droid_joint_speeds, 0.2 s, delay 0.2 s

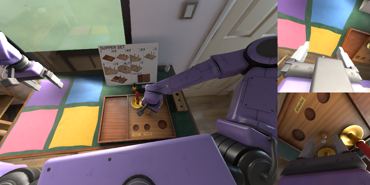R joints 120 36 53 136 76 71 -68, 318 -104 83, 0 0 -100, 65 76 0, 62. L joints 86 77 116 108 39 145 154, 441 387 265, 0 0 -100, 0 -100 0, 94. Torso joints 708. Base. Head -8 58. Camera 119 -9 629, 53 -7 -85, -14 -99 0

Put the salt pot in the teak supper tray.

[0.39, 0.21, 0.25, -0.07, 0.44, 0.42, -0.55, 0.35, 0.00, 0.00, 0.00, 0.00, 0.00, 0.00, 0.00, 0.00, 0.000, 0.000, 0.000, 0.00, 0.00, 0.00]
